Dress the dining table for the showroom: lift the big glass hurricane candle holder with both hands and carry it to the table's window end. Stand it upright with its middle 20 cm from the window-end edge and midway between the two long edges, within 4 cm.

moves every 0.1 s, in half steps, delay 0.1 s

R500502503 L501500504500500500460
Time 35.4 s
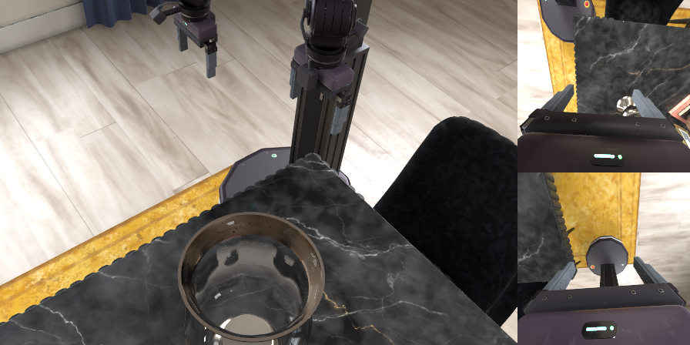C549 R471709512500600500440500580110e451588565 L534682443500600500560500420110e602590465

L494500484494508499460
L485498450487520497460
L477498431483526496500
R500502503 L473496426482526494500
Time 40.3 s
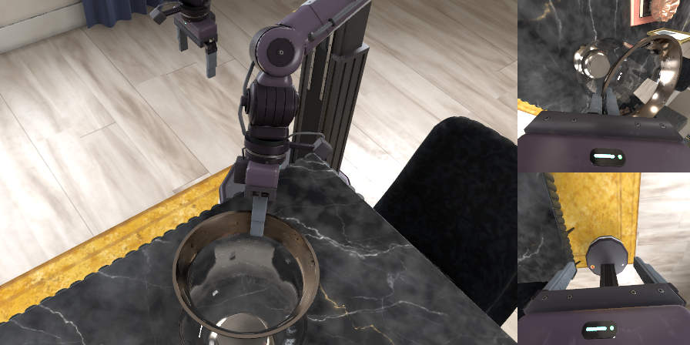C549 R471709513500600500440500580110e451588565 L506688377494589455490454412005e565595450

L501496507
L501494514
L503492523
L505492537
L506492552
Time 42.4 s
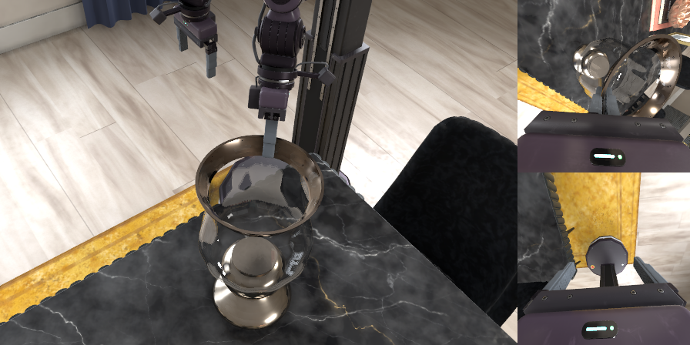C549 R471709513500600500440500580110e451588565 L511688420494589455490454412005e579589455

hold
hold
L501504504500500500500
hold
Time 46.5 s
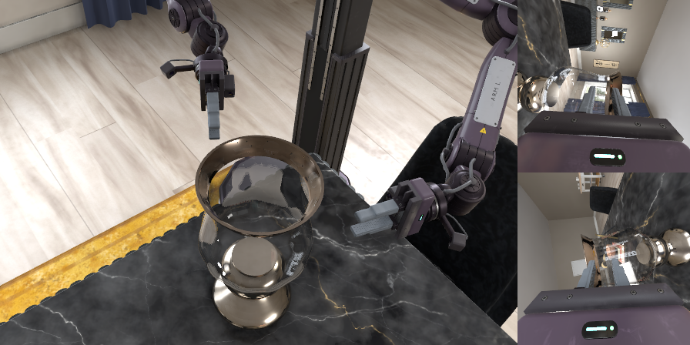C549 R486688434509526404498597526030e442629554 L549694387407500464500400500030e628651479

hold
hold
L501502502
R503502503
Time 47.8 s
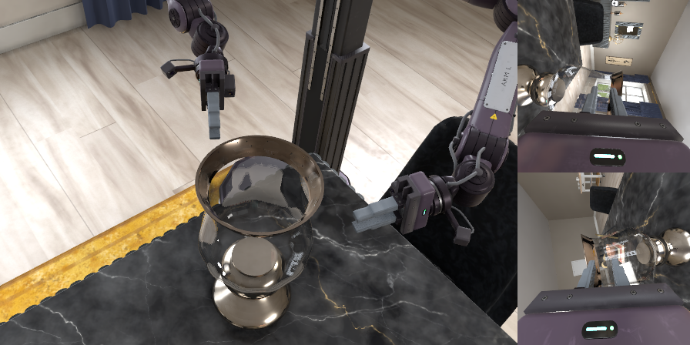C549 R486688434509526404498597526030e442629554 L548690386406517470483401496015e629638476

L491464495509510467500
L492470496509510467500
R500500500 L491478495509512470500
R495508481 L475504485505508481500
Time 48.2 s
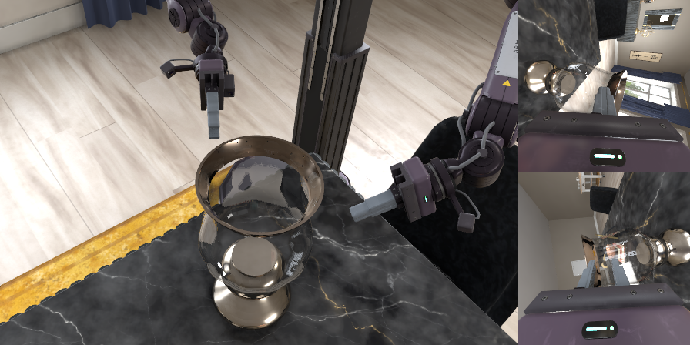C549 R486688434509526404498597526030e442629554 L545683384412543480458410491000e626625473

R489518458 L457530476
R492520447 L446540475
R498518447 L444538482
R506514454 L445530499
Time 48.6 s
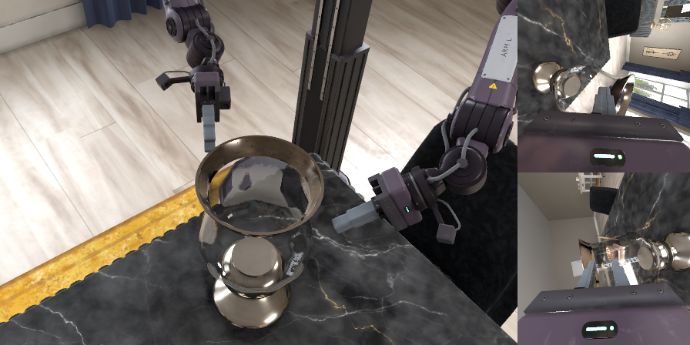C549 R484691426510526404498597526030e446633550 L537687379415550484450414491000e619626464

R513510459 L449520513
R519504469 L461508525
R522500479 L473502527
R523500484 L479500525
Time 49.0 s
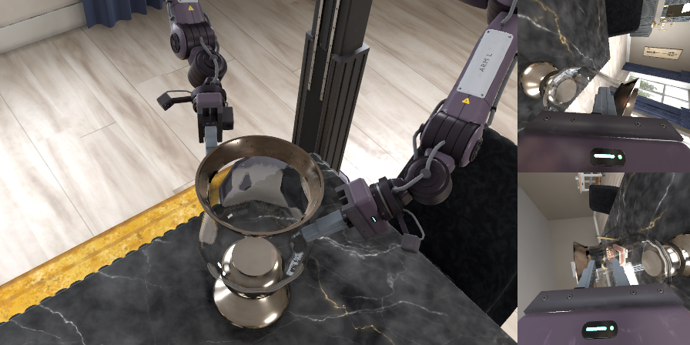C549 R487693415510526404498597526030e455638543 L525692381415550484450414491000e616628461

R524500485 L476500525
R530496486500496500500 L473496527
R532488489 L472490526
R533476493 L472476526
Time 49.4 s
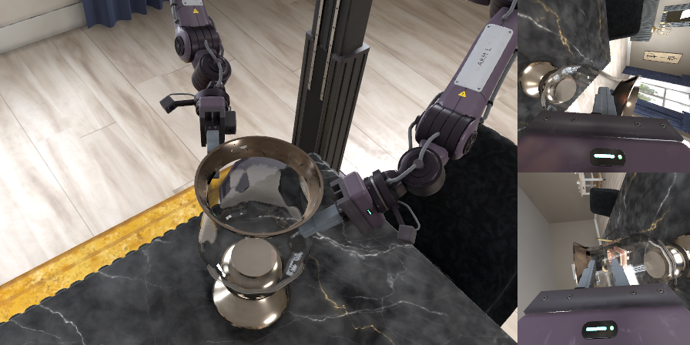C549 R486693413507526404498597526029e456639543 L525692381417552480449414489000e617628462

R535460495 L470458527
R534444498 L470442530
R536440499 L470438530
R534458498 L469456528
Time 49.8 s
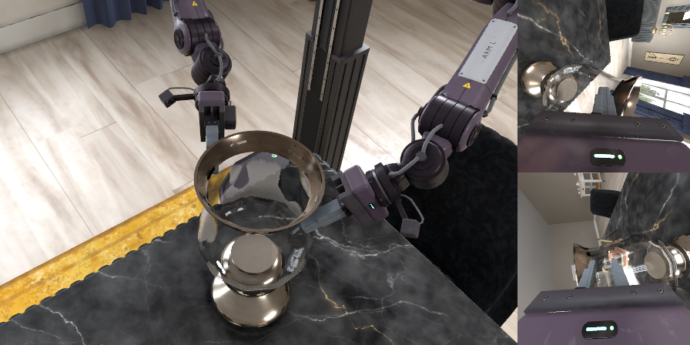C549 R487687412506526404498596526028e454635543 L525687381418553480448415489000e619626463

L469478525
hold
hold
hold
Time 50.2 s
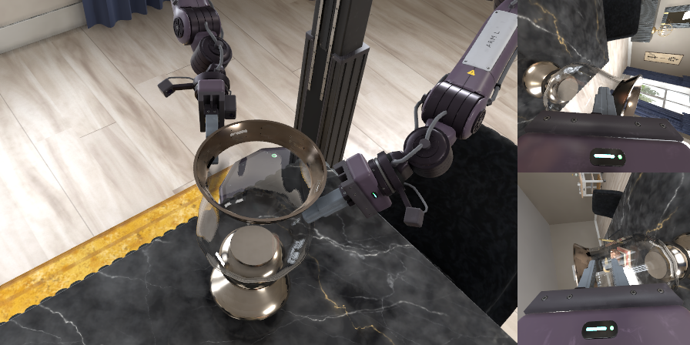C549 R486683413506526404498596526029e454632544 L525682382418553480448415489000e619626464

hold
hold
hold
hold
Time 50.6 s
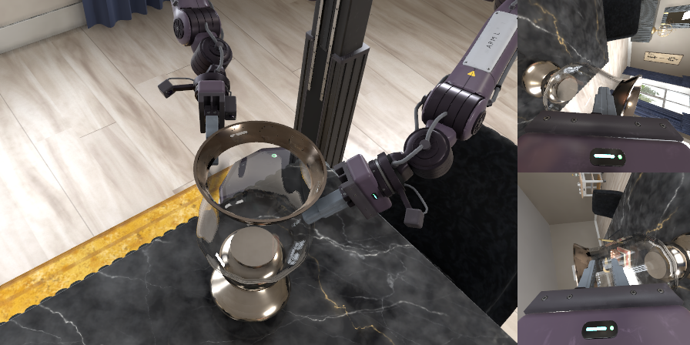C549 R486683413506526404498597526029e453632544 L525682382417553480448415489000e620625464

hold
R518486490 L451482519
R497478487 L430474516
R468474483 L401472512
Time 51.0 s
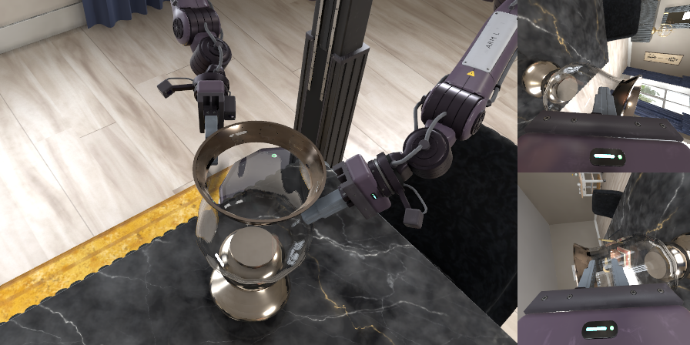C549 R485683412506526404498596526028e453632544 L524682381418553480448415489000e619626463

R448480478 L383480508
R437496474 L374494505
R442514473 L377510505
R463526476 L401520509
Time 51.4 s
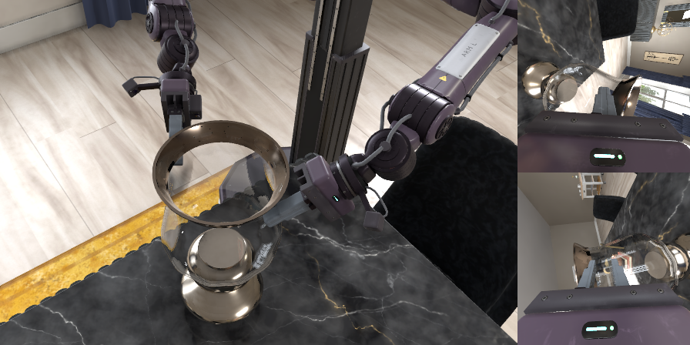C549 R465682408506526404499596526029e452635545 L504681377417553481448415489000e606633452

R490528482 L426524514
R516526492 L452520521
R534522498 L468516527
R540520498 L474514529
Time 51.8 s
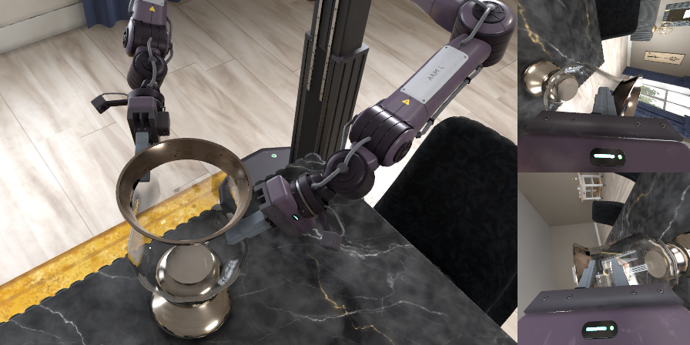C549 R456689406506526404498597526029e454642544 L495689374417553480448415489000e600637449

R537516495 L473512527
R535512495 L472508526e478506489
R536508496 L470504527
R537508495 L473506527
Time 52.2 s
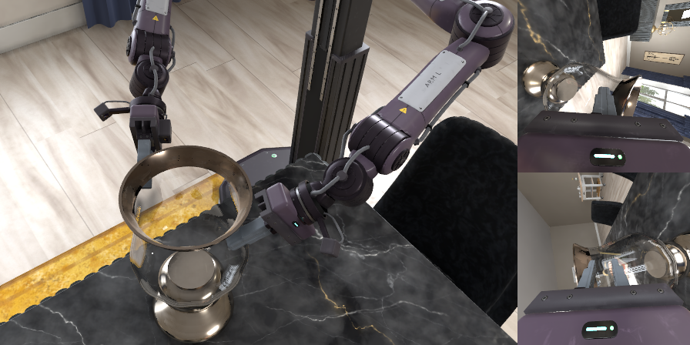C549 R456693406506526404499597526030e456645543 L495692374417552480449414490000e600637449

hold
L476506525
hold
R539506497 L479506525
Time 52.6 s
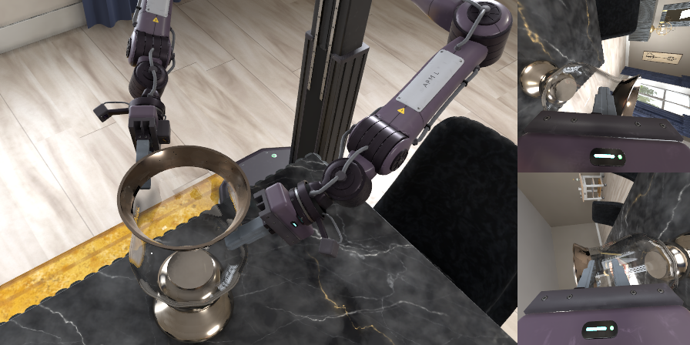C549 R456693406506525403499597525030e457646543 L494692374416551480450414490000e599637448

R528506508 L487506516
R516504520 L501504504
R497502534 L521500488501506502500
R474496544 L542494473
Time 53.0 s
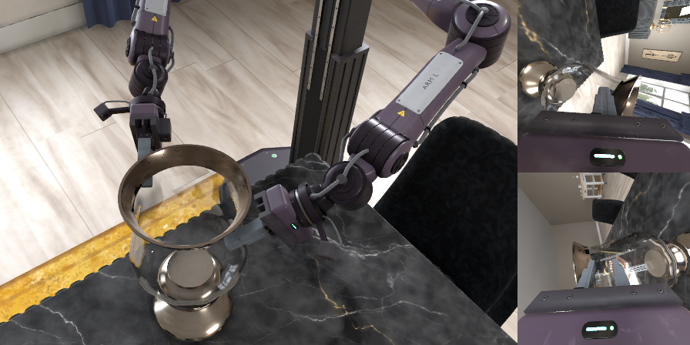C549 R457694408509525404499597525030e452644546 L495692374415550483451414491000e598638448

R467484551 L551484474
R472480557 L552478481
R473478558 L553476485
R474478560500498500540 L554476487500500500540
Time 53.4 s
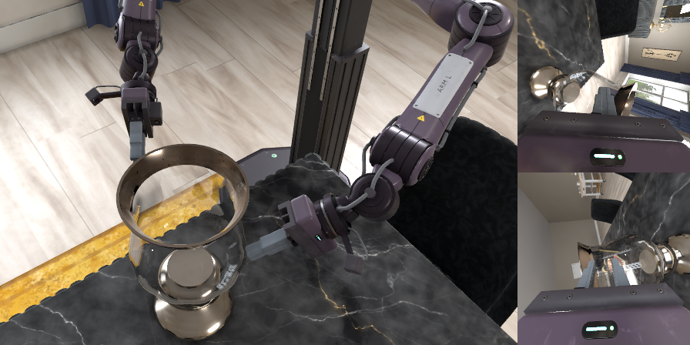C549 R450690419509526404497597526030e441636555 L506689368415550484451413491000e601636449

R475470570500498500540 L564468489500500500540
R475464577500500500540 L572460493500500500540
R485468564500500500540 L557464503500500500540
R495478541500500500540 L535476508500500500540
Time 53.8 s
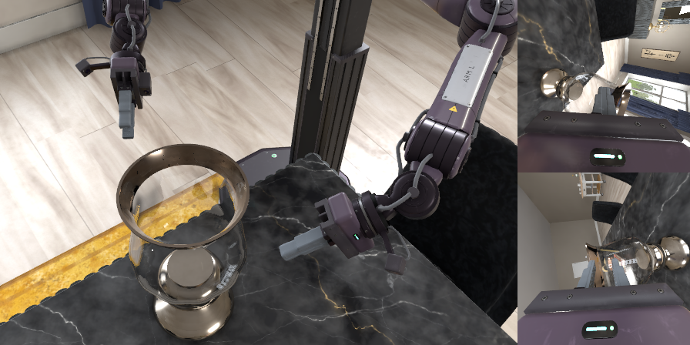C549 R444684434509526404497597526043e432627568 L520681365415550484451413491003e606633452

R500490518500500500540 L515490506500500500540
R499498506500500500540 L503500503500500500540
R498502501500500500540 L500504503500500500540
L499502506500500500540
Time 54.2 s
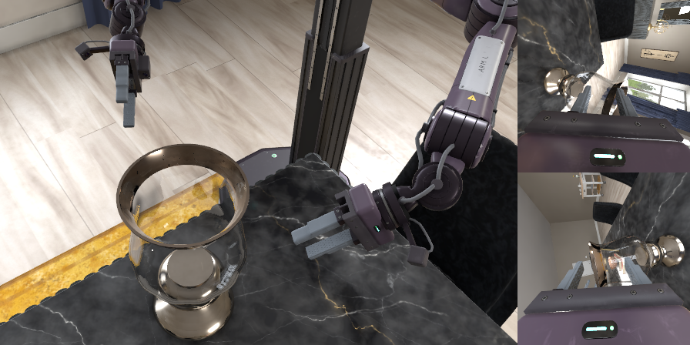C549 R444681437509526404497597526091e431625569 L523679365415550484451413491061e606633453

L501500507500500500540
L502498506499500498528
hold
R501500502
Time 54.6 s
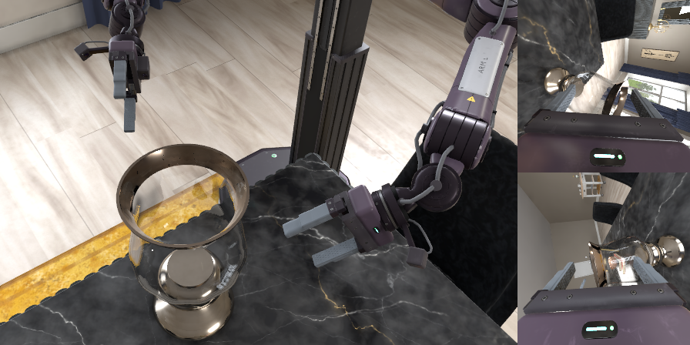C549 R444681437509526404497597526110e431625570 L523679365415550484450414491110e606633453

hold
hold
hold
R499500506 L501500507
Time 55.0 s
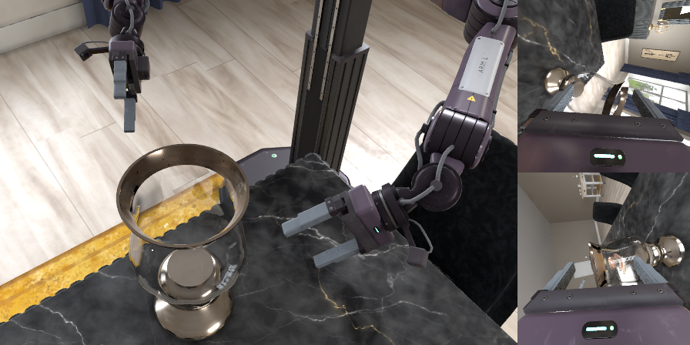C549 R444681437509526404497597526110e431625569 L523679365415550484450414491110e606633453

L499500508
hold
R500500503
R500500503
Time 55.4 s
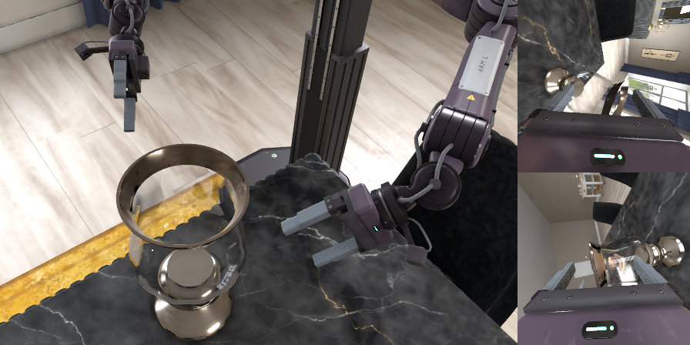C549 R444681437509526404497597526110e431625570 L522679365415550484450414491110e607633453

hold
hold
L502500506
hold
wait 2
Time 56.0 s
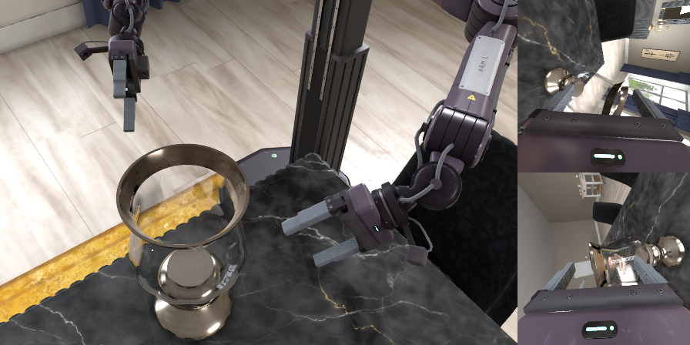C549 R444681437509526404497597526110e431625570 L523679366415550484450414491110e607633453

hold
hold
hold
hold
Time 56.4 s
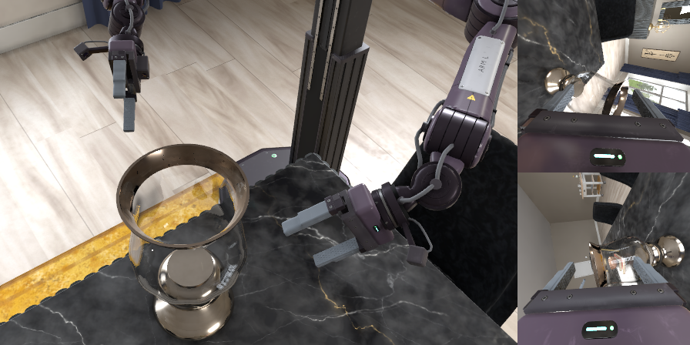C549 R444681437509526404497597526110e431625570 L523679365415550484450414491110e607633453

hold
hold
hold
hold
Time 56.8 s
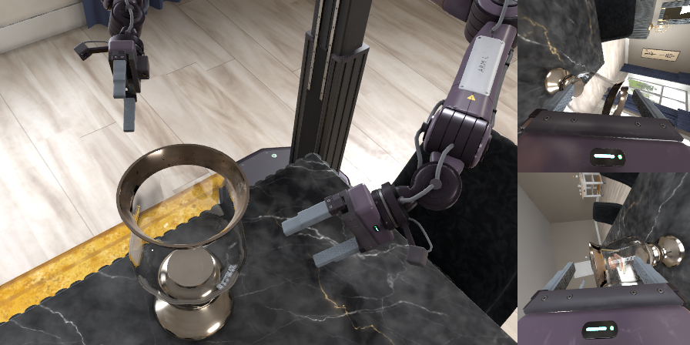C549 R444681437509526404497597526110e431625570 L523679365415550484450414491110e607633453

done
